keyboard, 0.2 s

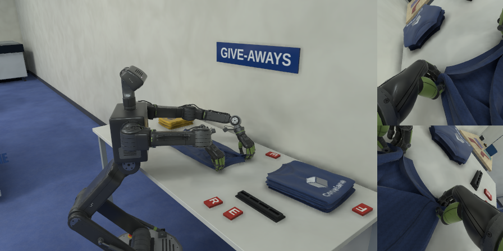R 132 814 1566, -4 100 4, 80 6 -60, 3, tips 17 45 118, 21 62 124, 4 64 123, -13 65 122, -28 67 109. L 305 814 1684, -4 100 4, -60 -6 80, 6, tips 17 -44 119, 21 -63 123, 4 -66 123, -13 -68 122, -27 -70 109. Base. Camera 828, -1 34 94, 100 3 0

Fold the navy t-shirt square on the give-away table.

R> a1 r1 thumb -1 -7 3 index 0 3 2 middle 0 1 2 ring 0 -1 0 little 0 -1 0 L> i1 z8 thumb 0 8 4 index 0 -3 2 middle 0 0 1 ring 0 2 0 little 0 1 0
